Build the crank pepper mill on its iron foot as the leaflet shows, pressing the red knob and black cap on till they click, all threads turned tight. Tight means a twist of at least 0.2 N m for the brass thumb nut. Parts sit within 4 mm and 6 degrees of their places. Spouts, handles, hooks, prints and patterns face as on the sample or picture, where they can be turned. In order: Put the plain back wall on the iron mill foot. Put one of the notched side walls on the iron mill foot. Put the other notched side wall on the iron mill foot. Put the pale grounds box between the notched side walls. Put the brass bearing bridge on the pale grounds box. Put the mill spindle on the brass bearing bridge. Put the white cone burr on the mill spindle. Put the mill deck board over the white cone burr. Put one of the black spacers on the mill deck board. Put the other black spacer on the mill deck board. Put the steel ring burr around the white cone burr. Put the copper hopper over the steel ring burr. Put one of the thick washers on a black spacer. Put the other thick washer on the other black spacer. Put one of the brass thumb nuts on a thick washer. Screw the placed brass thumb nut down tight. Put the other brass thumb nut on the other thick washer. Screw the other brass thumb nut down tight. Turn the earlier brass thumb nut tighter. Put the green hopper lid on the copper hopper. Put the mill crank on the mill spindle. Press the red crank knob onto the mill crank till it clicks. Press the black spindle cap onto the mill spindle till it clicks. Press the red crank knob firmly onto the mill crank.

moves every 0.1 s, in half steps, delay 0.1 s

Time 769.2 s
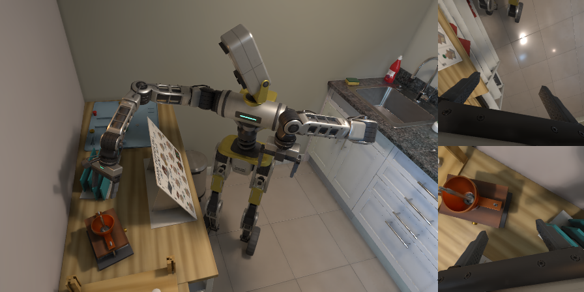C541 R404723432480593468415500552089e430661519 L566679428500600500594500465110e635638440

R500500502 B500500435
B500500428
B500500424
B500500421
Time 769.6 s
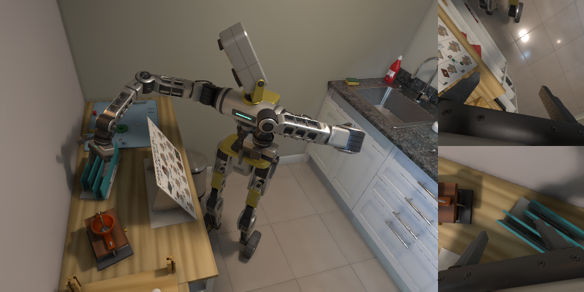C541 R388723462475593472426500568089e430661543 L546679428500600500585500448110e617638427

R500500500 B500500419
B500500419
L498500502 B500500420
B500500423
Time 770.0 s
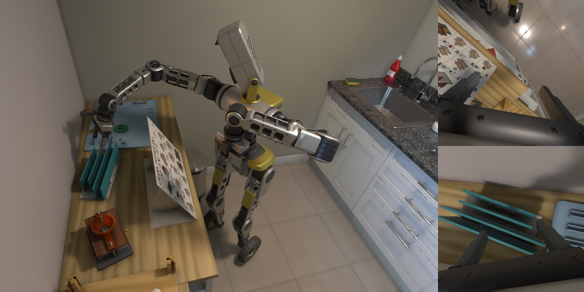C541 R377723505469593479444500583089e437661573 L523679434500600500570500429110e591638415

L500500500 B500500427
B500500433
B500500439
B500500447
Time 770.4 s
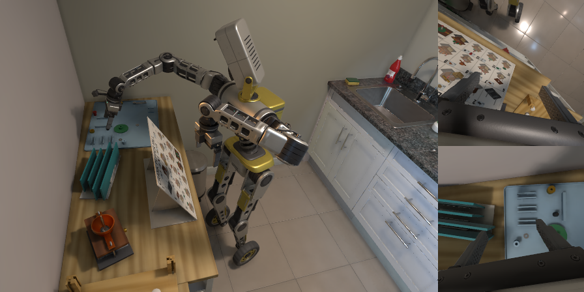C541 R376723544465593486464500593089e450661598 L503679444500600500553500415110e565638411

R499500498 L502500499 B500500456
B500500466
B500500476
R501500497 B500500487
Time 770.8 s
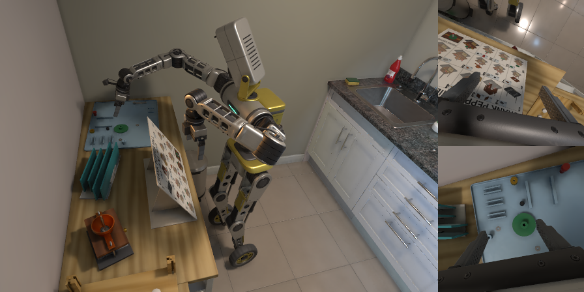C541 R380723569464593491477500597089e460661612 L492679452500600500541500409110e549638411

R500500496 L501500497
hold
L502500499
hold
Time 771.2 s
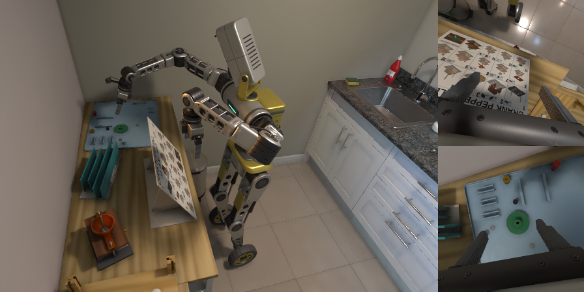C541 R381723572463593492479500598089e462661614 L490679453500600500539500408110e547638411

hold
hold
hold
R508510505501492497500
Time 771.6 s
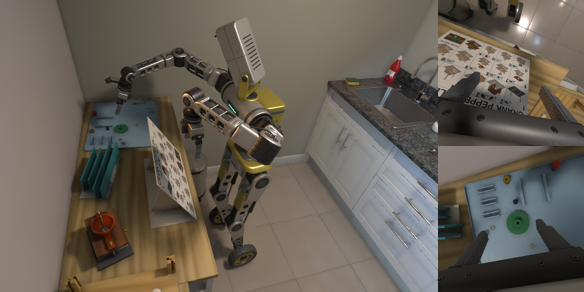C541 R381723572463593492479500598089e462661614 L490679453500600500539500408110e547638411

R513520511502484492494
R521532515504476488500
R526538519506470487471
R530542522505468485500
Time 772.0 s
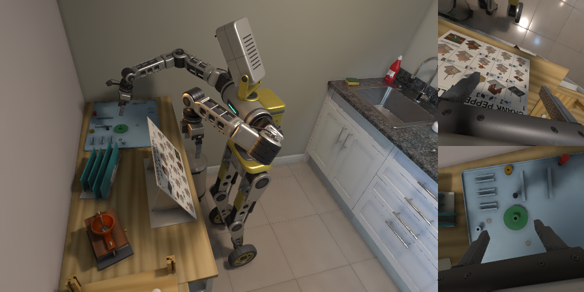C541 R384728574471595490466500594069e462663615 L490679453500600500539500408110e547638411

R531542523507468484481
R529542524508466486500
R529542524509466488500
R529542524511466487500
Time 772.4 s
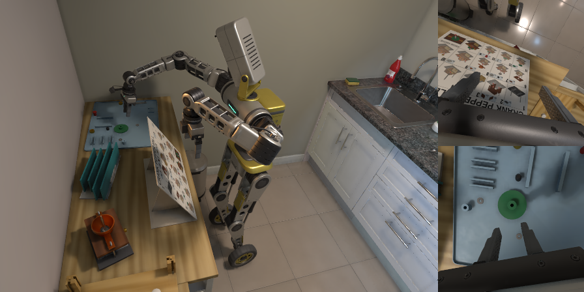C541 R391737579483598489444500583037e463666617 L490679453500600500539500408110e547638411

R529540524511466487500
R529540524512468488500
R527542526512468488497
R523546523513470490500
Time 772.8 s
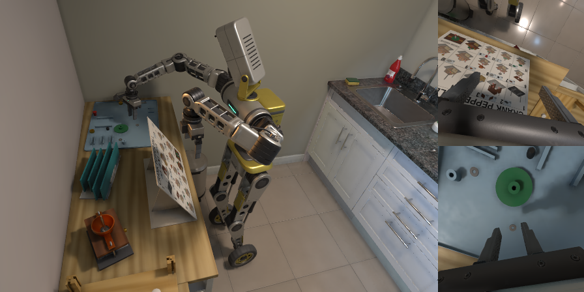C541 R397746585495600495426500567037e462669617 L490679453500600500539500408110e547638411

R520548518509476492500
R513536511507486496500
R505520504
R500508500
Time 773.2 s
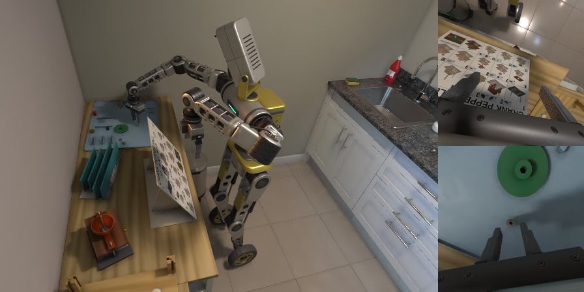C541 R400754588500600500416500555034e462672616 L490679453500600500539500408110e547638411

hold
hold
hold
R500510500
R500520500
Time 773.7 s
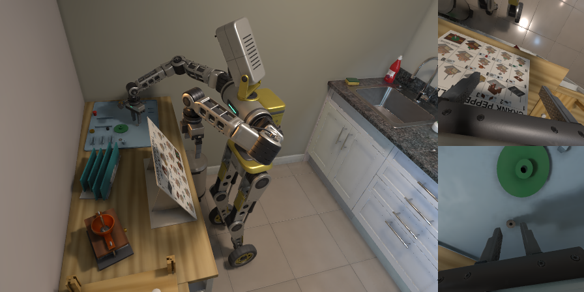C541 R400755588500600500417500555034e461673615 L490679453500600500539500408110e547638411

R500524500
R500522500
R500518500
R500512500
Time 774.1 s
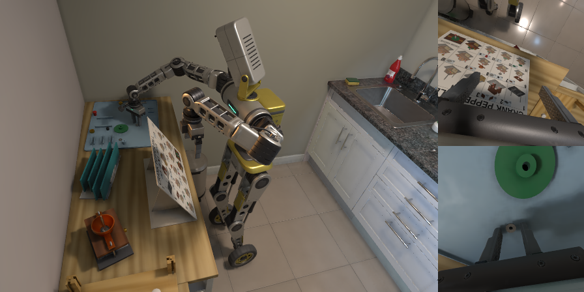C541 R400760588500600500417500555034e461675614 L490679453500600500539500408110e547638411

R500506500
hold
hold
R499500498500500500466
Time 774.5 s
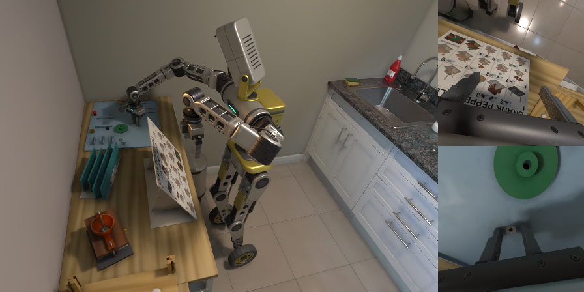C541 R400761588500600500417500555034e461676614 L490679453500600500539500408110e547638411

hold
R500500500
hold
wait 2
R500478500e500486504
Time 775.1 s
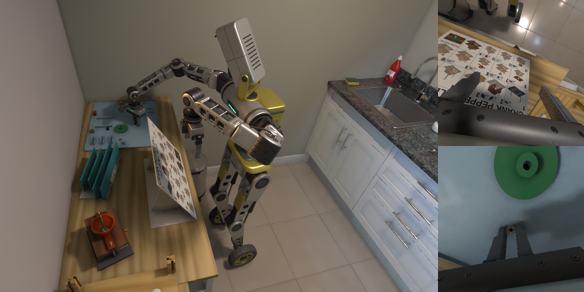C541 R400761588500600500417500555018e460676614 L490679453500600500539500408110e547638411

R500454500e508474509
R500428500e508468514
R500412500e512466516
R500400500
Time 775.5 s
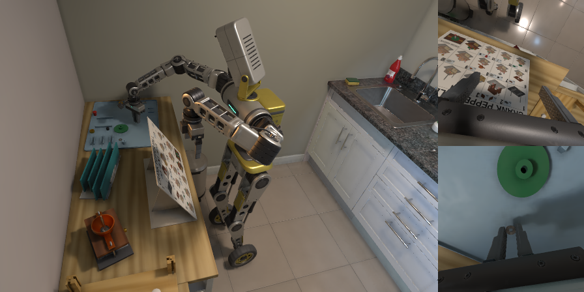C541 R400753588500600500417499555018e462671616 L490680453500600500539500408110e547638411

R501402502
R500402500
R500402500
R500410500
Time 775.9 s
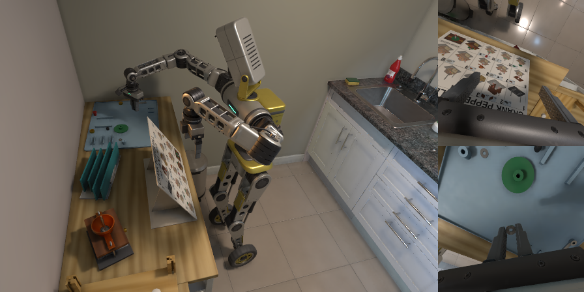C541 R400731588499600500417499555018e465664619 L490679453500600500539500408110e547638411

R500424500
R500446500
R500466500
R499486498
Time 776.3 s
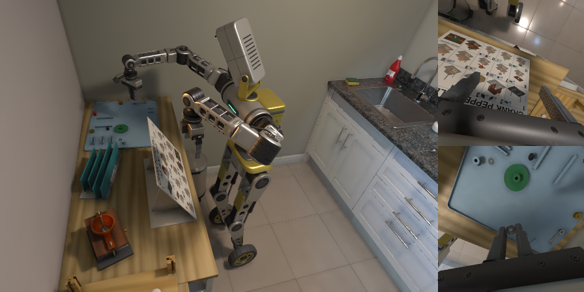C541 R400715588500600500417500555018e466660619 L490679453500600500539500408110e547638411

hold
R500500500
hold
hold
B500500504
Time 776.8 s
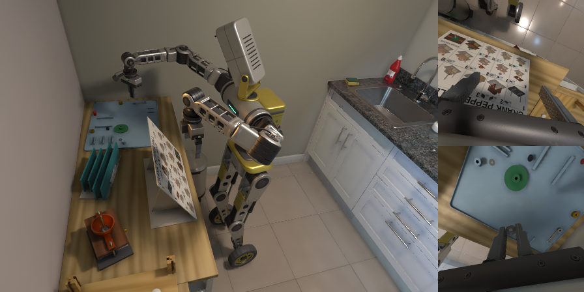C541 R400713588500600500417500555018e466659619 L490679453500600500539500408110e547638411

B500500510
B500500517
B500500524
R501500497 B500500531
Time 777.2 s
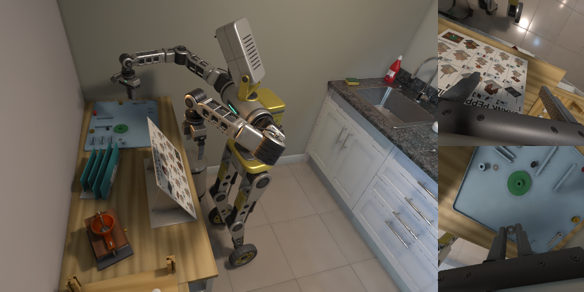C541 R398713583500600500415500552018e463659616 L493679451500600500542500409110e550638411

L502500499 B500500538
R499500498500498500500 B500500544
R499500498 B500500550
B500500555
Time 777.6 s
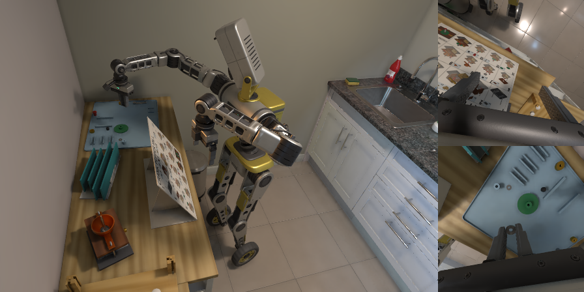C541 R393713563500600500409500541018e454659605 L503679444500600500553500415110e563638410

B500500561
B500500566
R499500498 B500500570
L502500500 B500500574
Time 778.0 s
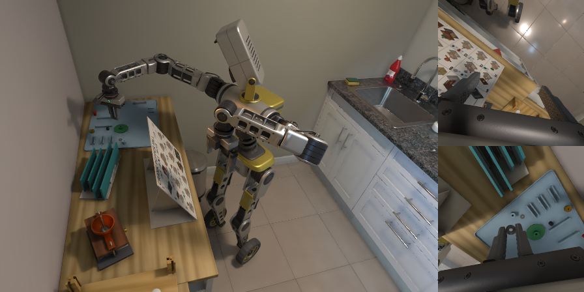C541 R390713532500600500403500524018e442659586 L519679435500600500567500426110e584638413

B500500578
B500500580
B500500582
B500500584
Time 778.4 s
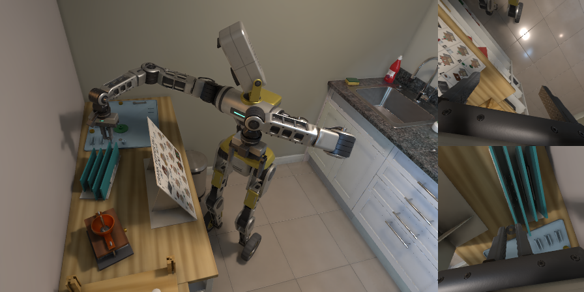C541 R393713493500600500400500500018e432659558 L542679429500600500583500444110e610638422

B500500586
B500500586
B500500586
L500500500 B500500585
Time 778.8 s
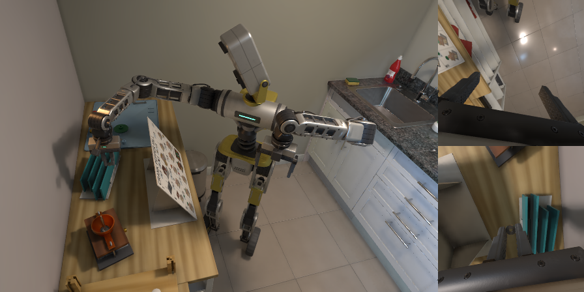C541 R408713453500600500403500475018e429659525 L568679429500600500594500467110e635638439

B500500584
B500500582
B500500580
B500500577
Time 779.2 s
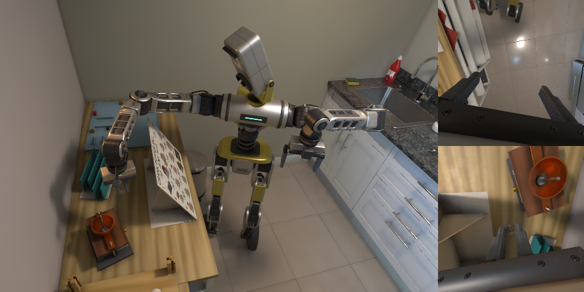C541 R431713418500600500412500452018e434659494 L592679434500600500600500491110e655638461

B500500573
B500500569
B500500565
B500500560
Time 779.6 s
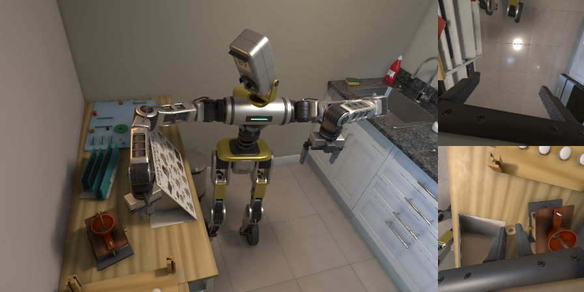C541 R458713394500600500425500434018e445659468 L612679444500600500599500512110e667638484

B500500554
R499500501 B500500548
L499500498 B500500542
R498500501 B500500536
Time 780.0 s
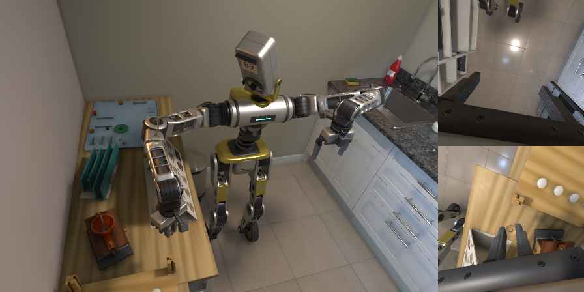C541 R480713380500600500436500423018e456659450 L624679453500600500596500528110e673638503

B500500529
B500500522
R498500501 B500500515
R497500502 L497500499 B500500508
